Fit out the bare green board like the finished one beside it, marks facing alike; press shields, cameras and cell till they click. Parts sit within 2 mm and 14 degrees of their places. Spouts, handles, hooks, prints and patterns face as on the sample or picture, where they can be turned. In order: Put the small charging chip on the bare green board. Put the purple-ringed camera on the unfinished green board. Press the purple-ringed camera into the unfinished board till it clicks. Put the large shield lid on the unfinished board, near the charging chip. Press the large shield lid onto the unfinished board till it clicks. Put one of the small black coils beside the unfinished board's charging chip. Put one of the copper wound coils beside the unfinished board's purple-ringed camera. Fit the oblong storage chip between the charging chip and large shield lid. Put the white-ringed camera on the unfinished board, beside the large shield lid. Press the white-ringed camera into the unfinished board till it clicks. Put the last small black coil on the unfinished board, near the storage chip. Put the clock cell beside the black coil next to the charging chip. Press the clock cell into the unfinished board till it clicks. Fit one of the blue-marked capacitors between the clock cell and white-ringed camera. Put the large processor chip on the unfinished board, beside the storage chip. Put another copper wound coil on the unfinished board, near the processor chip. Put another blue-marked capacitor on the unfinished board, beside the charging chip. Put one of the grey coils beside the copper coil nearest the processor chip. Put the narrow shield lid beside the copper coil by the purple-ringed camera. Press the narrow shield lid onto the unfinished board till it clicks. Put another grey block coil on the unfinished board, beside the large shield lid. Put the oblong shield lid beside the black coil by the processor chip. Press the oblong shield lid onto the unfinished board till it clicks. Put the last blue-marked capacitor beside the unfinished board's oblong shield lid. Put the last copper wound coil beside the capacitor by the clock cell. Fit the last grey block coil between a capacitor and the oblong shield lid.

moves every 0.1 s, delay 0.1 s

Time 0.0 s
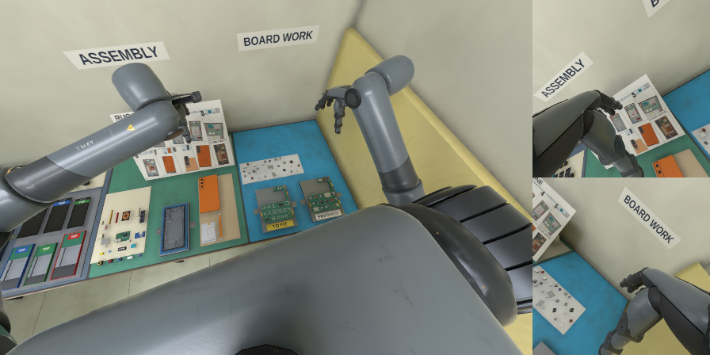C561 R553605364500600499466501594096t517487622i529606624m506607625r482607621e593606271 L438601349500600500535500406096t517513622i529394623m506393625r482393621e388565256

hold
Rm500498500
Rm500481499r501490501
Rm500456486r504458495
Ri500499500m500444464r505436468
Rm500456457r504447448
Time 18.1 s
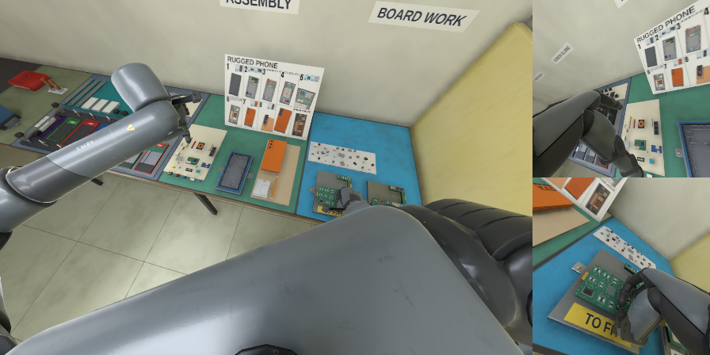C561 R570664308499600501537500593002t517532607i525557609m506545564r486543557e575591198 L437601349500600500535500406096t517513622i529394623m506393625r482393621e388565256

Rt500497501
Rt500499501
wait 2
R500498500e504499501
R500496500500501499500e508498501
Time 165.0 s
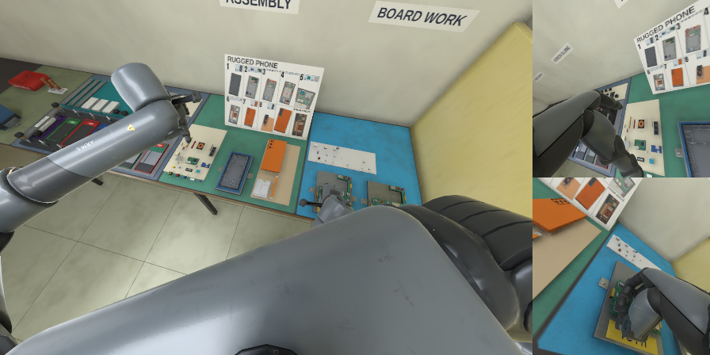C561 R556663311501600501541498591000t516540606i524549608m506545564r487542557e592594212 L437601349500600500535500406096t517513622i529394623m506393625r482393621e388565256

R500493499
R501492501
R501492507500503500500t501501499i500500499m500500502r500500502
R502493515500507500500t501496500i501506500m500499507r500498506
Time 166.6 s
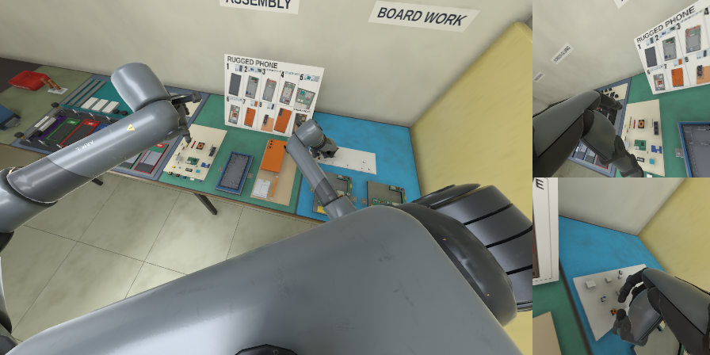C561 R561659366501600500596499528003t518533608i525560609m506544575r487541567e562617271 L437601349500600500535500406096t517513622i529394623m506393625r482393621e388565256

R501502508501504500500
R501500502
hold
hold
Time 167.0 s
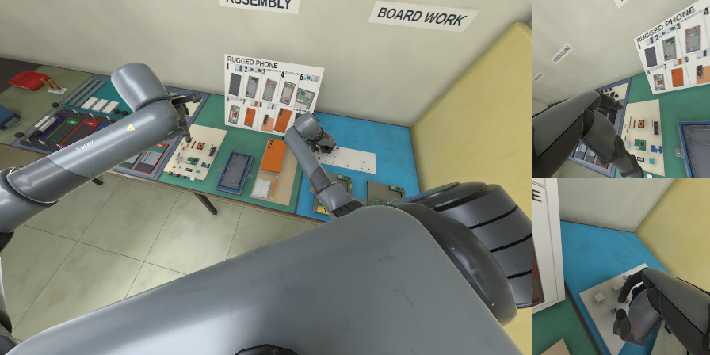C561 R561660372500600501598499519003t518533608i525560609m506544575r487541567e559616278 L437601349500600500535500406096t517513622i529394623m506393625r482393621e388565256

R500503500
R500506500499500500500
R500507499
R500507499499500500500
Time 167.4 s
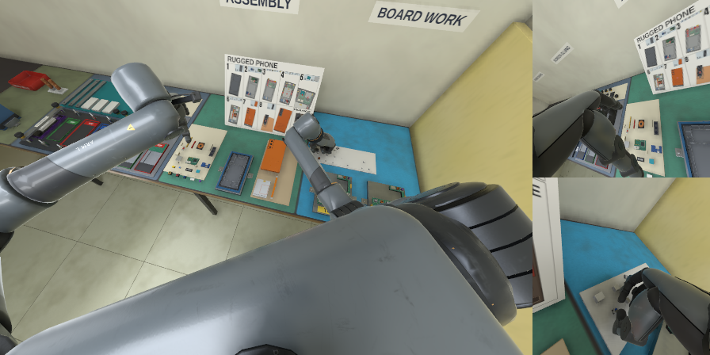C561 R562661372501600500598499519003t518533608i525560609m506544575r487541567e559616278 L437601349500600500535500406096t517513622i529394623m506393625r482393621e388565256

R500507499
R499505500
R499503500
R500502500t500504500i500497500
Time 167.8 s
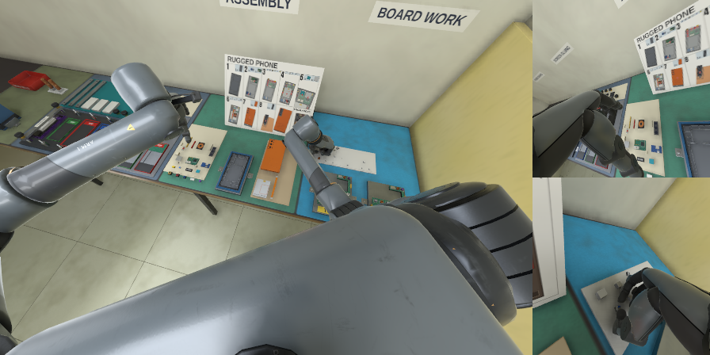C561 R561664372501600499598499519003t518533608i525560609m506544575r487541567e559616278 L437601349500600500535500406096t517513622i529394623m506393625r482393621e388565256

Rt500507500i500495500
Ri500495500
Ri500495500
Rt500499499i500499499
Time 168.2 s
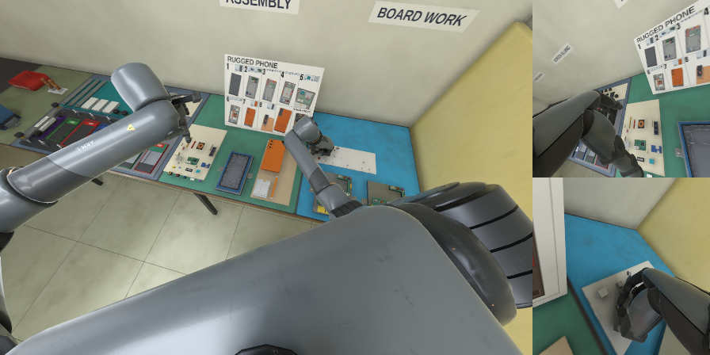C561 R561664372501600499598500520000t517538608i525556609m506544575r487541567e558616278 L437601349500600500535500406096t517513622i529394623m506393625r482393621e388565256

Rt501502498i500497498m500500498r500500498
R500500500i500497497m500500497r500500497
R500498500t501504498i500496498
R500495500m500500497r500500497
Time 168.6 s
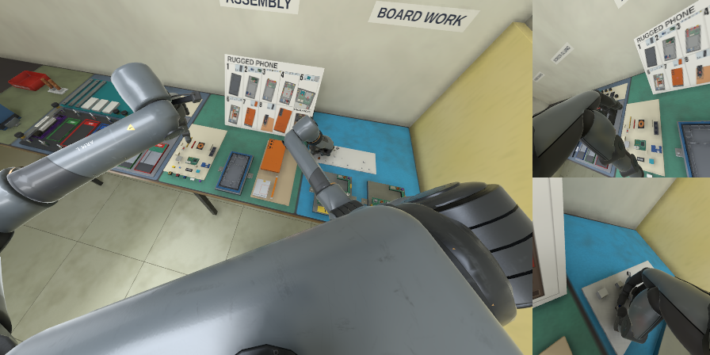C561 R561664372501600499598499519000t517537607i525555609m506544573r487541565e559616278 L437601349500600500535500406096t517513622i529394623m506393625r482393621e388565256

R500491500m500500497r500500497
R500488499500499500500m500500497
R500487495500495500500m500500497r500500497
R500487489500490500500
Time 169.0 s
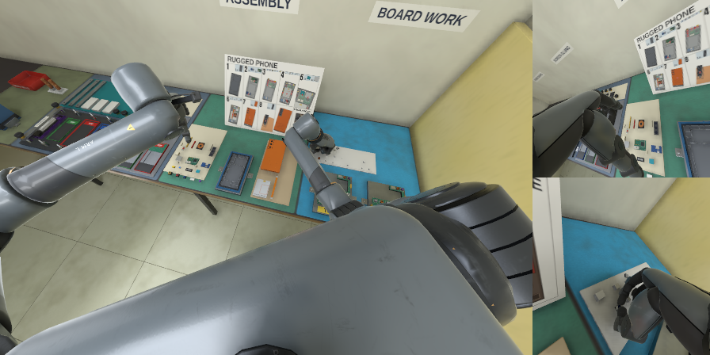C561 R561661372501600499598500520000t517537608i525555609m506544570r487541562e559616278 L437601349500600500535500406096t517513622i529394623m506393625r482393621e388565256

R499490480500482500500m500500497r500500497e522504470
R499494472501474500500
R498497466501468500500
R497497462500465500500m500501498r500501499
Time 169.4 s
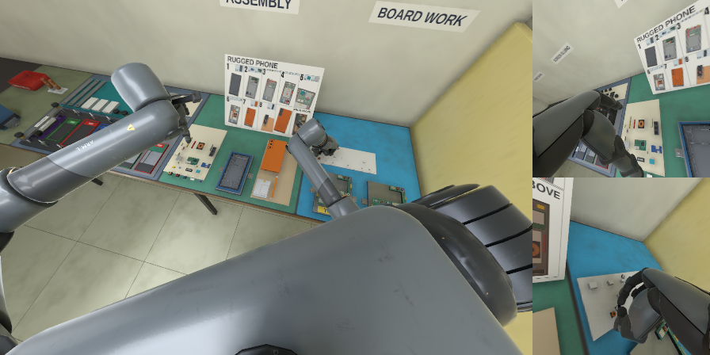C561 R561657363501600500589499545000t517537608i525555609m506544566r487541559e568618265 L437601349500600499535500406096t517513622i529394623m506393625r482393621e388565256

R496498461500464501500e543485447
R496499462500463501500
R497499462500463500500
R497498462500463500500
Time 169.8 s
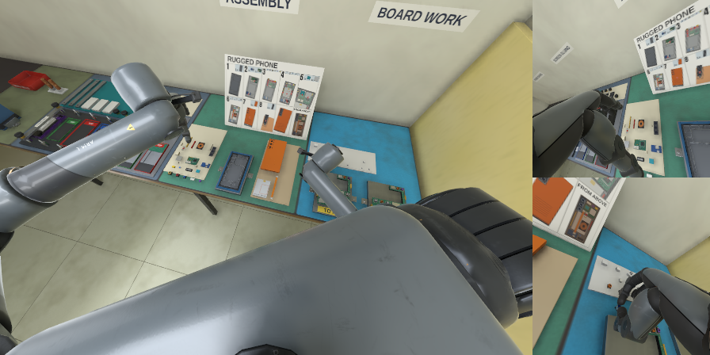C561 R559657346501600500552500585000t517537608i525555609m506545565r487542558e586611242 L438601349500600500535500406096t517513622i529394623m506393625r482393621e388565256

R496499462500463501500e545455467
R495500463500464501500e543450477
R496501465500466501500e539450486
R497503470500471501500e532455495
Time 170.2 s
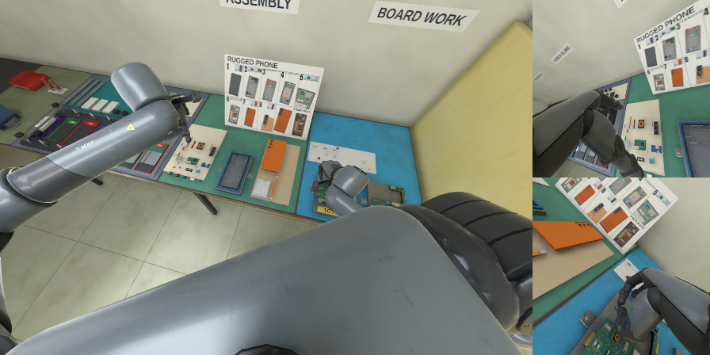C561 R558657329501600500499500600000t517537608i525555609m506545565r487542558e604593228 L437601349500600500535500406096t517513622i529394623m506393625r482393621e388565256

R498505478500478501500e523466501
R499505487500486501500
R500503494499493500500
R501501498499498500500
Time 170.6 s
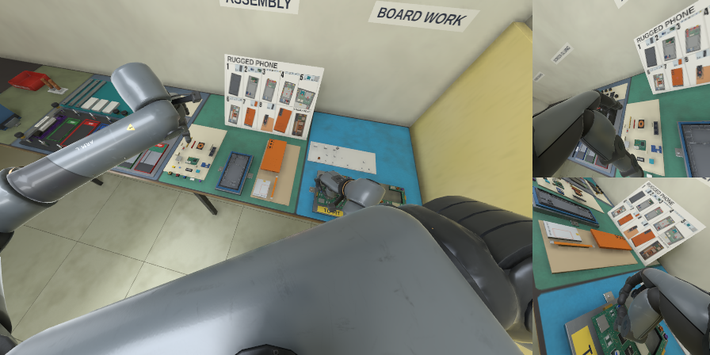C561 R556658318500600500465500594000t517537608i525555609m506545565r487542558e614578227 L437601349500600500535500406096t517513622i529394623m506393625r482393621e388565256

hold
hold
hold
R501502501500504500500
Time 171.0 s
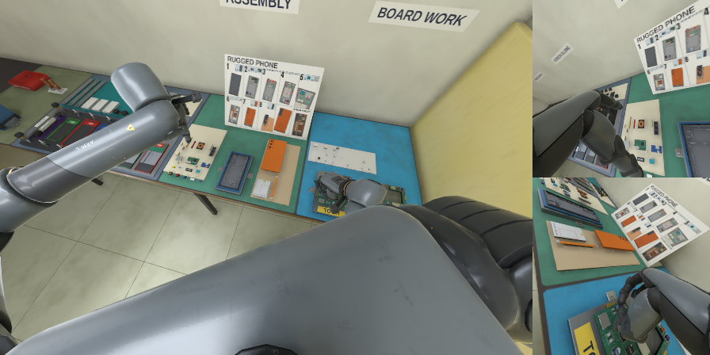C561 R557659318500600499463501593000t517537608i525555609m506545565r487542558e615577228 L437601349500600500535500406096t517513622i529394623m506393625r482393621e388565256

R502505501500507500500
R501506500500506500500
R501506499
R500505500500501500500
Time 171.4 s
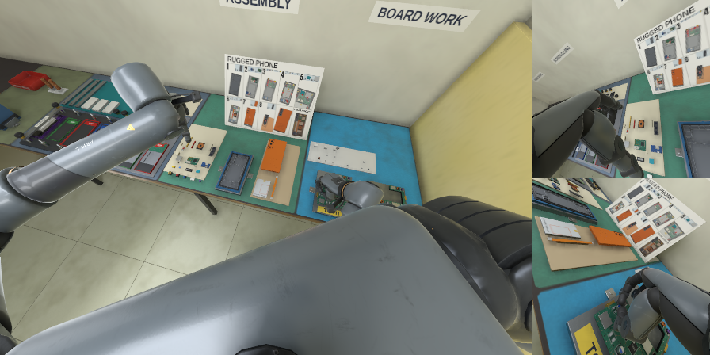C561 R557661318500600499470501595000t517537608i525555609m506545565r487542558e612580225 L437601349500600500535500406096t517513622i529394623m506393625r482393621e388565256

R500504500
R500503500
Ri500497499r500501500
R500500500t500501500i500499500
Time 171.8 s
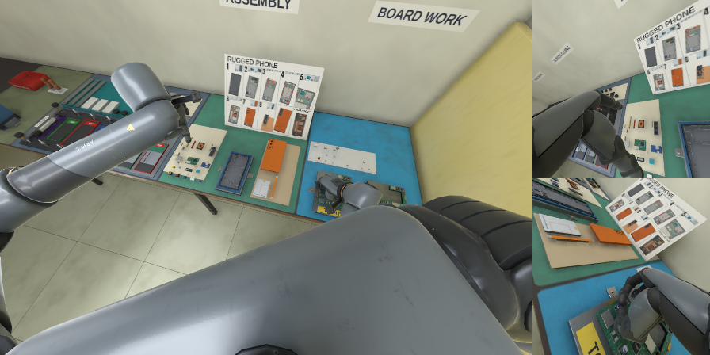C561 R557662318500600499471501596000t517537608i525555609m506545565r487542558e611582225 L437601349500600500535500406096t517513622i529394623m506393625r482393621e388565256

Rt500499500i500501500r500499500
Rt500498500i500502500r500499500
Rt500497500i500503500
Rt500496500i500504500m500499503r500500503
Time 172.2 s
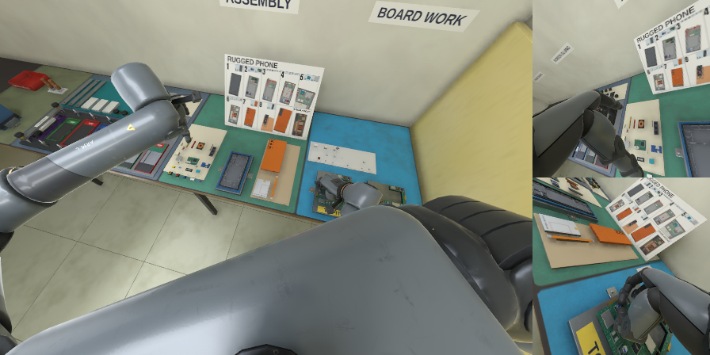C561 R557662318500600499471501596000t517536608i525556609m506545565r487541558e611582225 L437601349500600500535500406096t517513622i529394623m506393625r482393621e388565256

R500500500m500500506r500499505
Rm500499507r500499506
Ri500501500m500500506r500499506
Rm500500505
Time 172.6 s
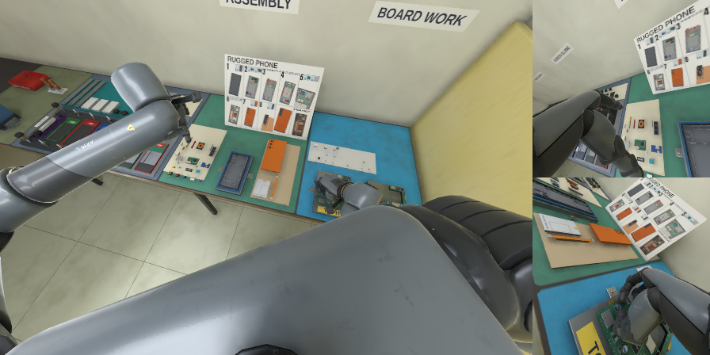C561 R557662318500600499471501596003t517533608i525560609m506544571r487540563e611582225 L437601349500600500535500406096t517513622i529394623m506393625r482393621e388565256

hold
Rr500500501
hold
hold
R500498500501501499500
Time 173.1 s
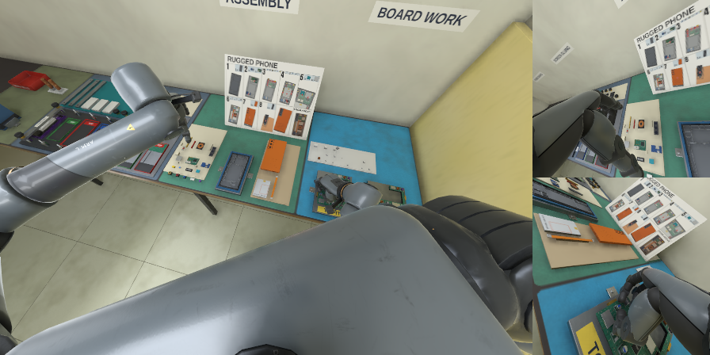C561 R557662318500600499471501596003t517532608i525560609m506544575r487540566e611582225 L437601349500600500535500406096t517513622i529394623m506393625r482393621e388565256

R500496500
R500493499
R500492501
R501493507
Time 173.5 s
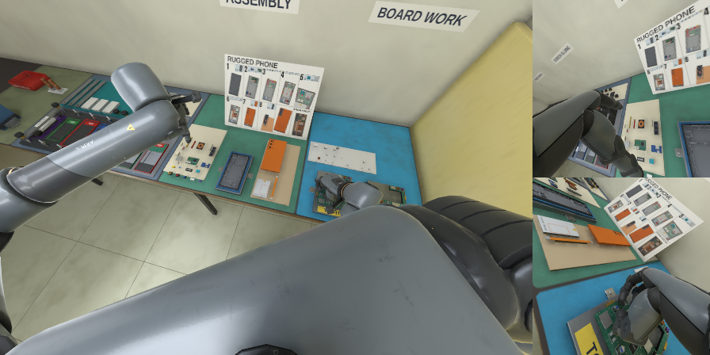C561 R557660318501600500471500596003t517532608i525560609m506544575r487540566e611581224 L437601349500600500535500406096t517513622i529394623m506393625r482393621e388565256

R502494514500499500500
R503497526500498500500
R504499536500498500500
R505500544500498500500
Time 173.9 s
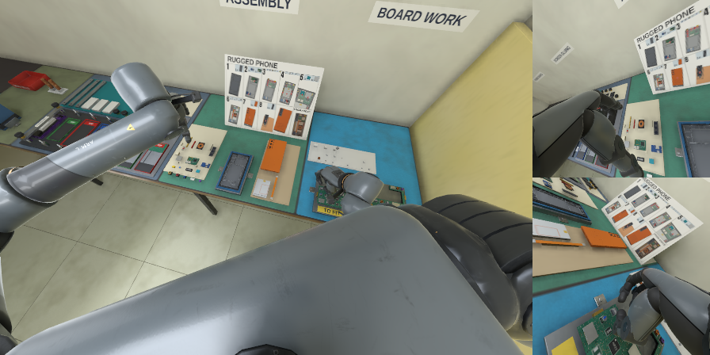C561 R558658327501600500470500595003t517532608i525560609m506544575r487540566e614581230 L437601349500600500535500406096t517513622i529394623m506393625r482393621e388565257

R506501548500497500500
R506501549500497500500
R505501548500497500500
R505503545500498501500
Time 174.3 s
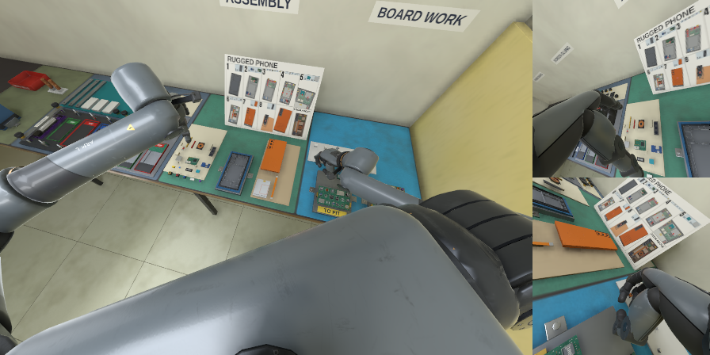C561 R561658348502600500466501594003t517532608i525560609m506544575r487540566e616583250 L437601349500600500535500406096t517513622i529394623m506393625r482393621e388565256

R505505540500498501500
R503506529
R502506518
R501504508
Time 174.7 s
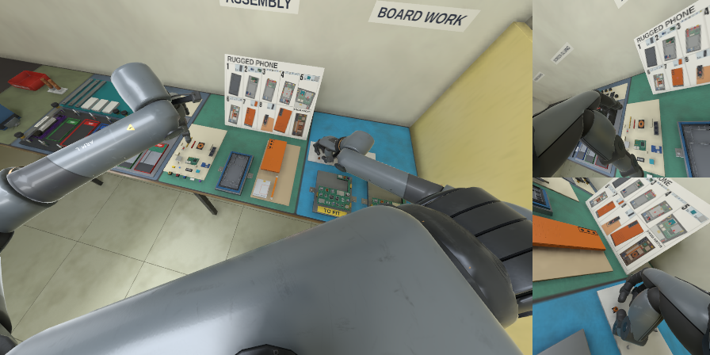C561 R563660363501600499464501593003t517532608i525560609m506544575r487540566e615584265 L437601349500600500535500406096t517513622i529394623m506393625r482393621e388565256

hold
hold
hold
R500503500500499500500
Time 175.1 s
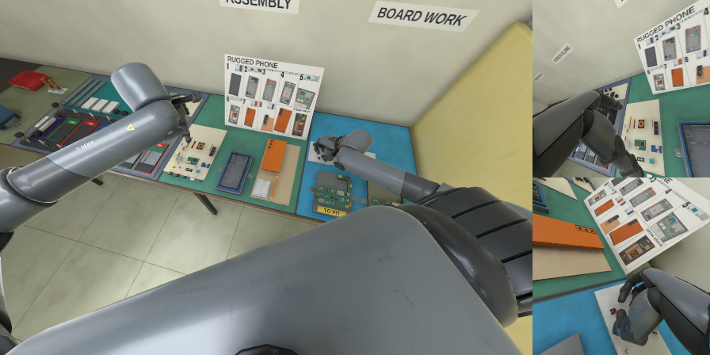C561 R563661365501600500464500593003t517532608i525560609m506544575r487540566e614585267 L437601349500600500535500406096t517513622i529394623m506393625r482393621e388565256

R500506500
R500508499500500501500
R500508499
R500507499
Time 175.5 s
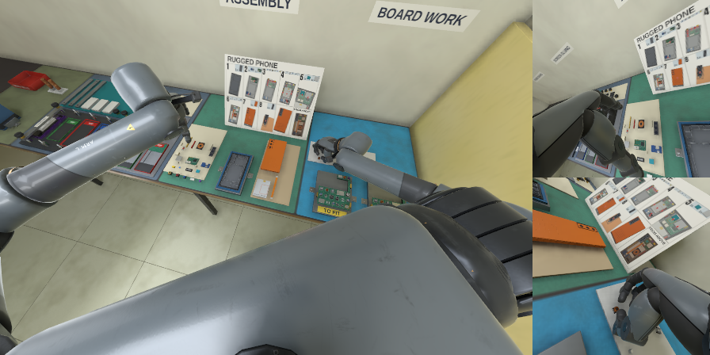C561 R563664365500600500464500593003t517532608i525560609m506544575r487540566e614586267 L437601349500600500535500406096t517513622i529394623m506393625r482393621e388565256

R500505500
R500503501
R500502501t500503500i500497500
Rt500505500i499495500
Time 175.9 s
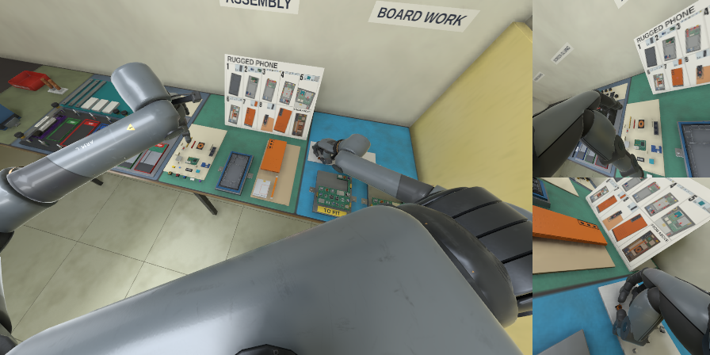C561 R563666365500600500464500593003t517532608i525560609m506544575r487540566e613587267 L437601349500600500535500406096t517513622i529394623m506393625r482393621e388565256

hold
Rt500504500i500495500
Rt500499499i500499499
R500500499t501502498i500497498m500500498r500500499
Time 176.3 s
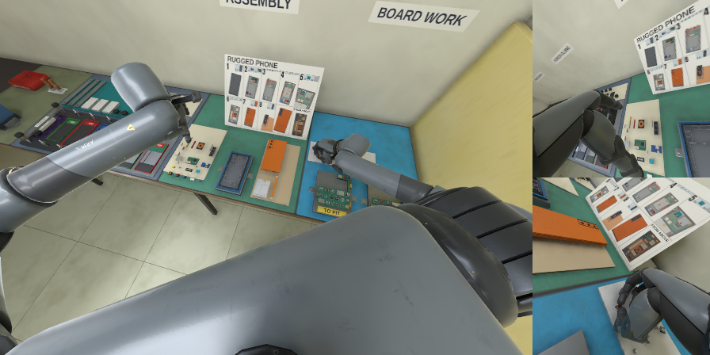C561 R563666365500600500464500593000t517536608i525556610m506544575r487540566e612587267 L437601349500600500535500406096t517513622i529394623m506393625r482393621e388565256

Rm500500497r500500497
R500497500t501504499i500497499
R500494500m500500497r500500497
R500491500m500500497r500500497
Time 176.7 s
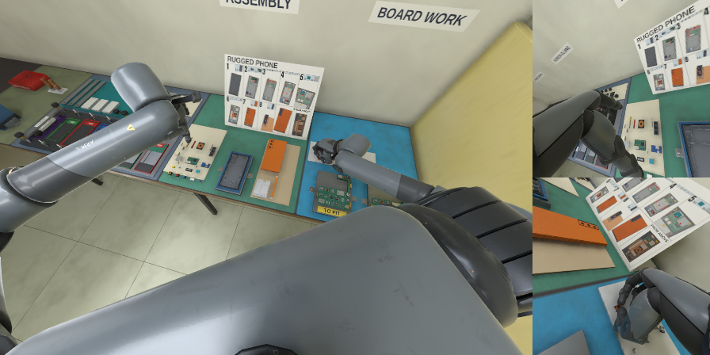C561 R563665365500600500464500593000t517536607i525555609m506544572r487540564e613587267 L437601349500600500535500406096t517513622i529394623m506393625r482393621e388565256

R500489499t501504498i500496498m500500497
R502486493m500500497r500500497
R505485484m500500497r500500497
R508487471
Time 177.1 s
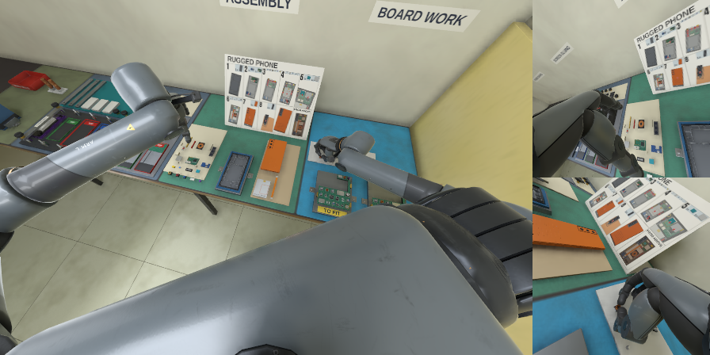C561 R564660362500600500464500593000t517536608i525555609m506544568r487540560e615584266 L437601349500600500535500406096t517513622i529394623m506393625r482393621e388565256

R511492459m500500497r500501498
R514496451
R516498446500500499500
R516499445r500502499
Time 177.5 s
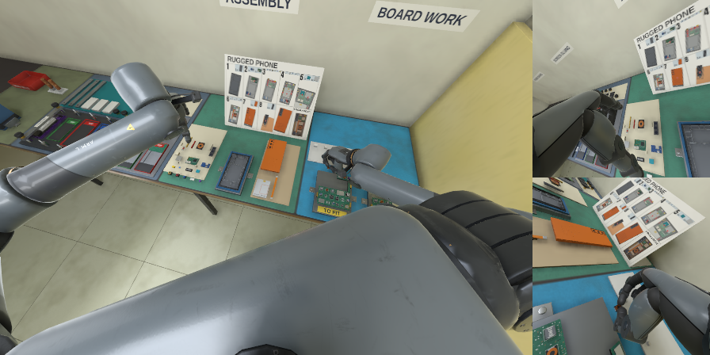C561 R569657344500600500463500593000t517536608i525555609m506544565r487541558e620577251 L437601349500600500535500406096t517513622i529394623m506393625r482393621e388565256

R516500445
R515502448
R513503454
R510504467
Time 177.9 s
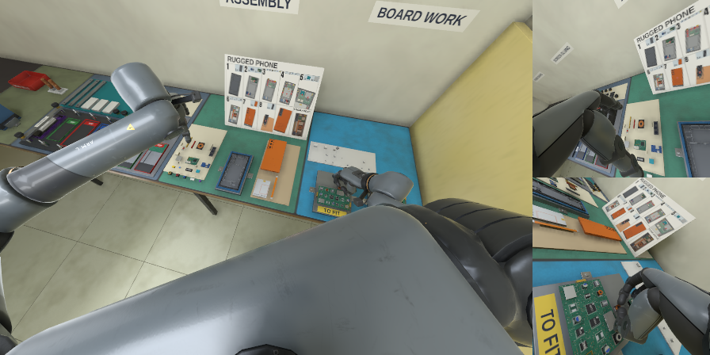C561 R575657321500600500463500593000t517536608i525555609m506544565r486543557e620567229 L437601349500600500535500406096t517513622i529394623m506393625r482393621e388565256

R506505479
R503504490
hold
hold
